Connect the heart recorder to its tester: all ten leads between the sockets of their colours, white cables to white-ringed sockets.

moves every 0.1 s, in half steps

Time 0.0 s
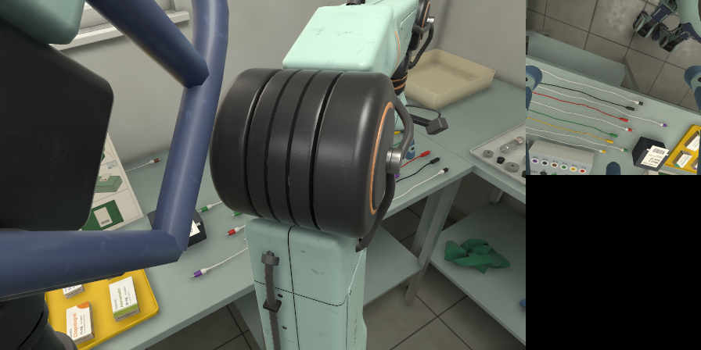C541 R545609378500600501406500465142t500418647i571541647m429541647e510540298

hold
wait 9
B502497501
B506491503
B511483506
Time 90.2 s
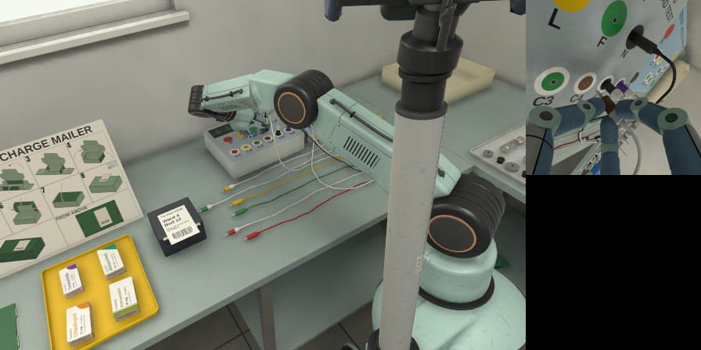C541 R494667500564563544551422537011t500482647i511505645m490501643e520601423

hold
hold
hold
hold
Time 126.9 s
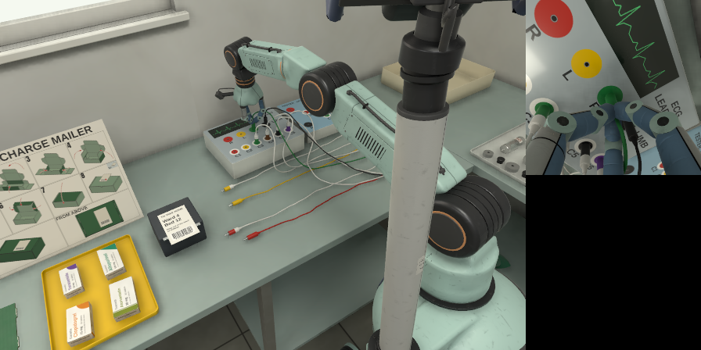C541 R483670515504599516546484587000t500495646i507504647m492505647e534603437

R500532502
hold
hold
R500524502t500507497i488494494m511493494
R500514502t500506498i490494495m510494496
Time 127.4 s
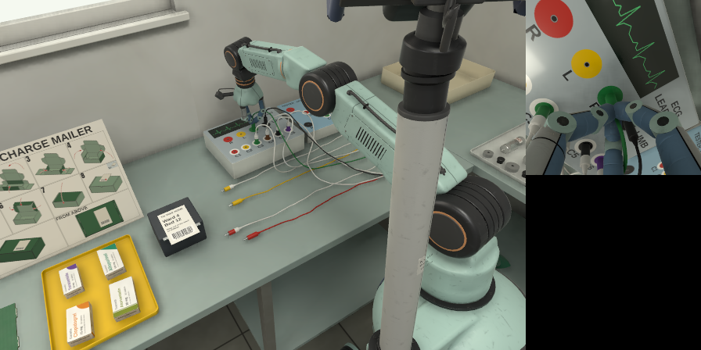C541 R483670515504599516546484587000t500495646i507504647m492505647e534603437

R502504502t500505498i491495495m509495496
R502496502t500504498i492495495
Ri491496496m508496496
Ri491497496
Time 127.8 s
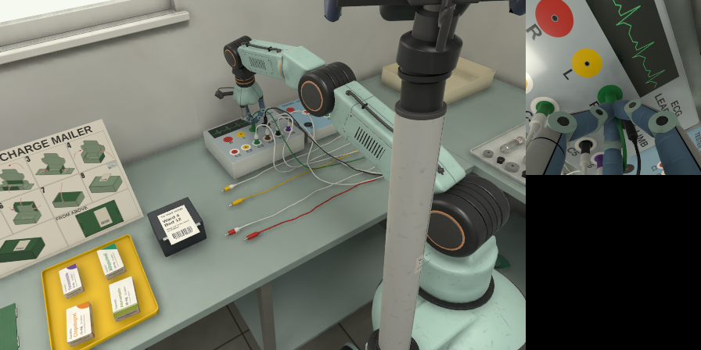C541 R483670515504599515546485587000t500494647i508502648m491504647e534604437

Rt500505498i492497496
Rm508497496
R500498500t500504498i492498496
R500496502t500500498i496500497m504499497
R500494502t500493499i503504498m497503498
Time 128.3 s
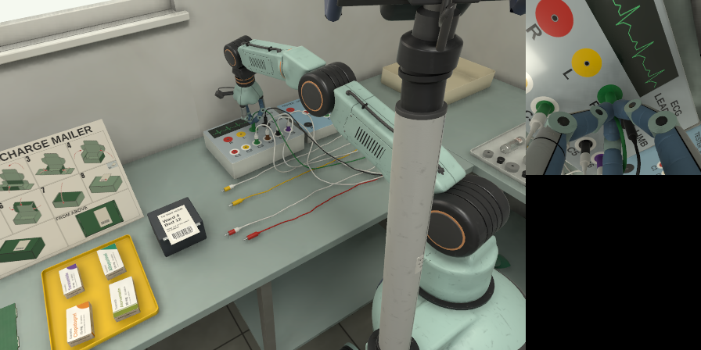C541 R483669515504599515546485587001t500493647i508503648m491504647e534604437

Rt500488500i508507499m493505499
Rt500488501i509507500m492506500
Rt500493501m492506501
Rm494505501
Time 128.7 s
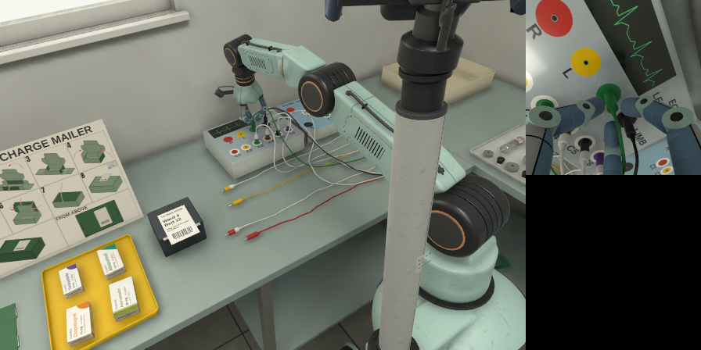C541 R483669515504599515546485587019t500482647i515508647m485508646e534604437

Ri501501500
hold
R502498500
R502482500
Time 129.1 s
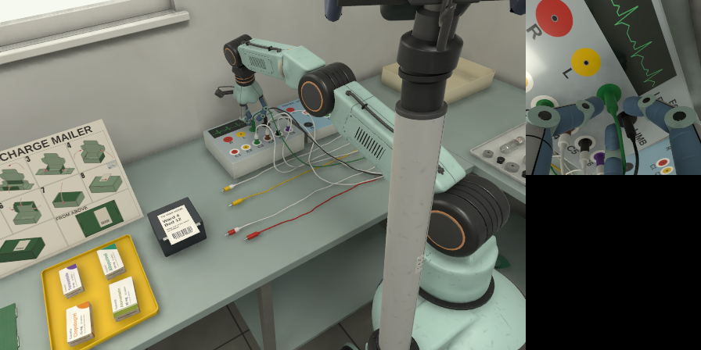C541 R483669515504599515546485587024t500480647i517510647m482511647e534604437

R500464496500498502500
R494448472497496510500
R490440443493492517500m500501500
R483456409488488525500m501500500
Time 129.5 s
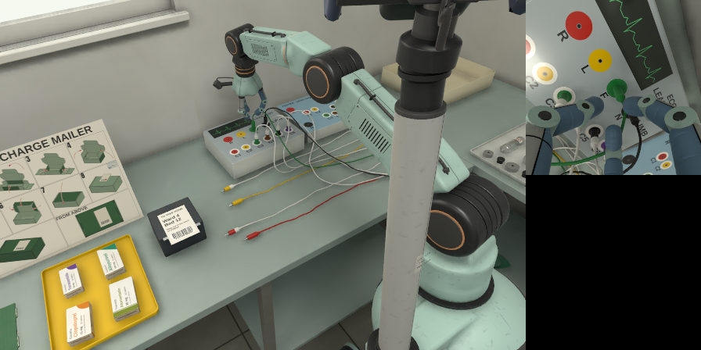C541 R482658509497599513544490589025t500480647i517510647m481512647e537590433

R477484387486486529500m502499500
R475510382484484531500m502498500
R475528384484484531500
R478542395484486529500
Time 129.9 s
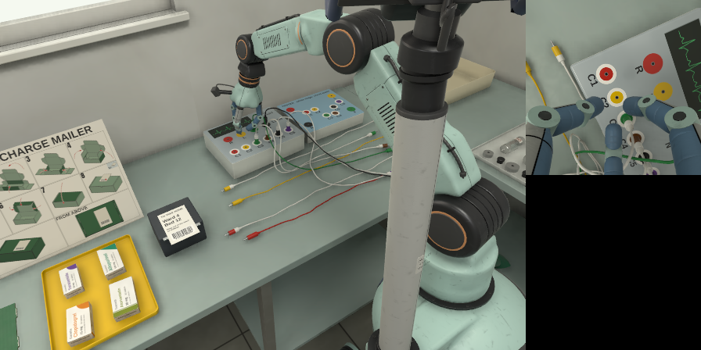C541 R476659484475597501534508594023t500480647i517510647m483510647e545570421

R481550405486488527500
R484552429490490523500
R488548453491492515500
R494530476495496508500
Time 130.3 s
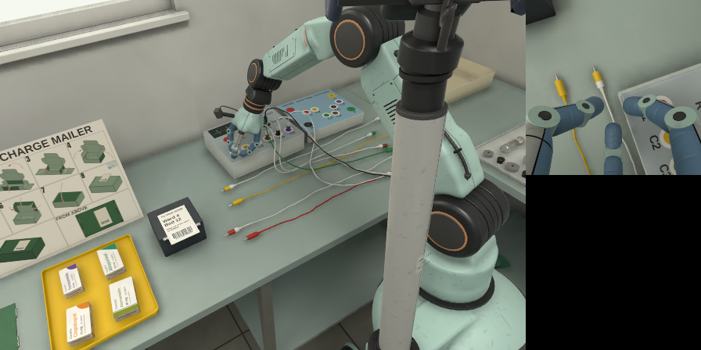C541 R473668469461592493526519595023t500480647i517510647m483510647e547566418

R497512492
hold
hold
R472506498497514488500t500489500i510505500m490506500
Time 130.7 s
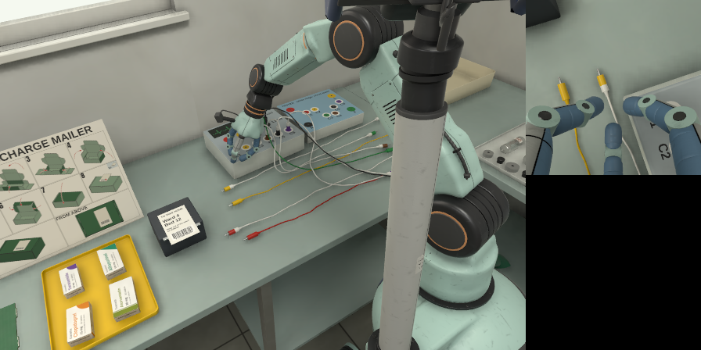C541 R472671467458591491524521595023t500480647i517510647m483510647e547566418

R444512498494530476500i510506500
R434518497494536472500
R444526496494534474500
R464540499497526482500
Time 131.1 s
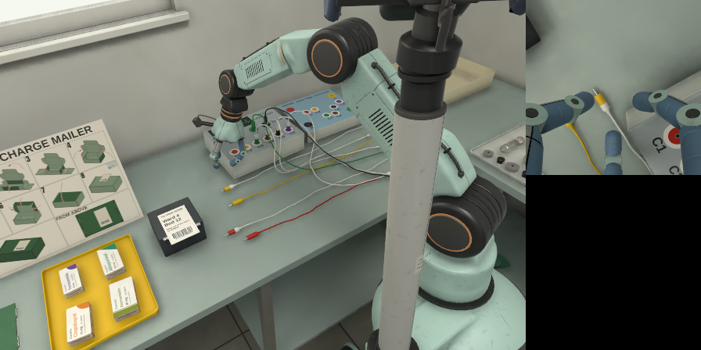C541 R462674466472596494546519587044t500470647i526515647m474515647e535575418

R484552501499516490500
R496558500500508494500
R502558500498506496500
R502550502
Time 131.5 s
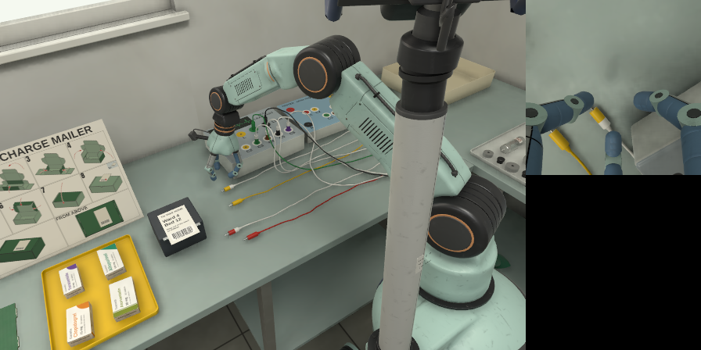C541 R459685466480598495557516581046t500470647i527516647m473516647e530583421

R502538504500502500500
R502526502
R504520500
R504512498
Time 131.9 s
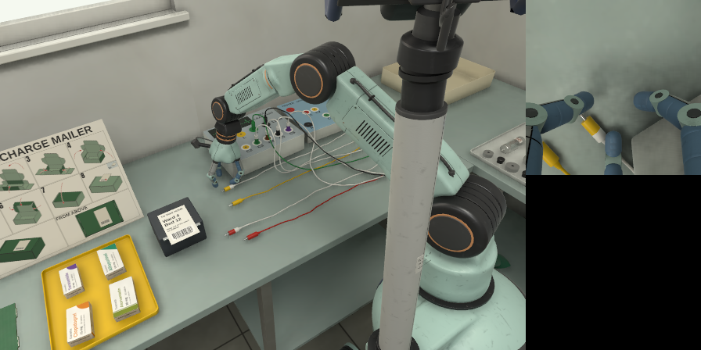C541 R459693466480598495558516580046t500470647i527516647m473516647e529586422

R503504492
R507502483
R510502477
R512502475m497500501
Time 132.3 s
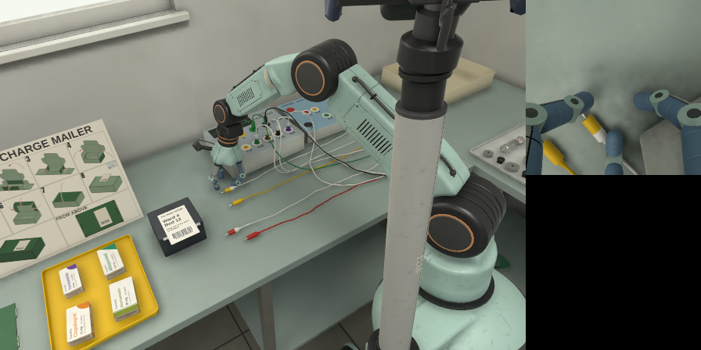C541 R461694464480598495558516580044t500470647i527516647m476515646e529584421

R510502475
R507502483
Rm495501502
hold
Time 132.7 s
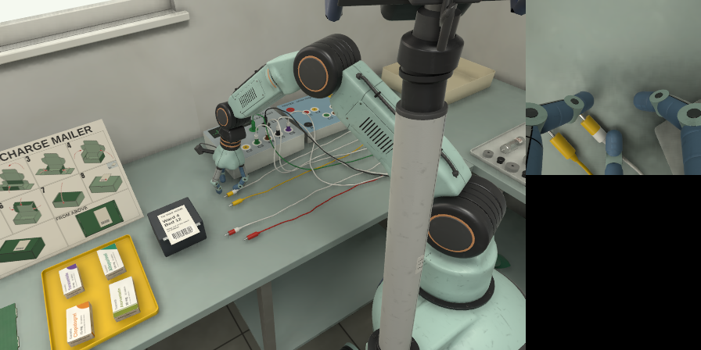C541 R463694460480598495558516580044t500470647i527516647m476515646e530581419

hold
R505482492498504502500t500506500i490494500m507495501
R511464481494508504500
R518454471491512511500t500506500i495497500m506497500
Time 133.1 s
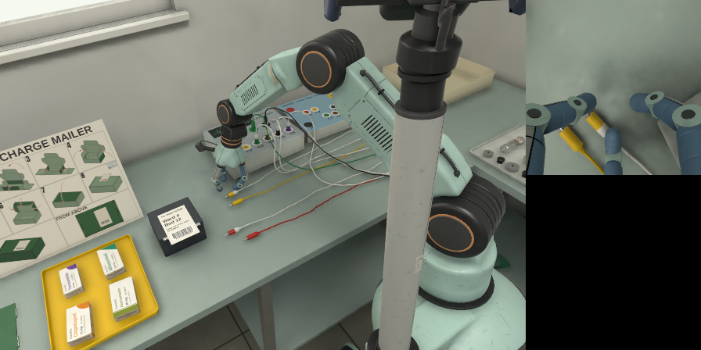C541 R464690458478597494560518578034t500474647i521512647m478512647e532578418

R525456464487518513500t500506499i496497499m505497499
R534462471483526517500i495497498m505497498
R541472481480532522500t500510496i487492494m513492494
R542488497476536526500t500503499i496498499m504498498
